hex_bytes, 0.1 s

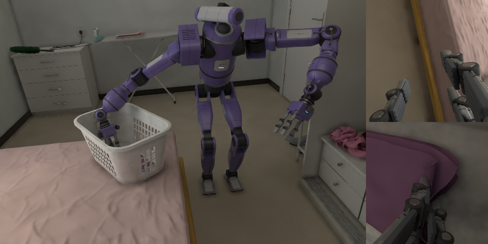R -487 895 1488, 28 90 -34, -59 44 68, 5. L 446 664 1181, -62 66 -42, -71 -70 -6, 50. Camera 1375, -3 43 90, 100 7 0

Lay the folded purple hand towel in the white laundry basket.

8017FE7FA8007F9808E188008008008008008009BB
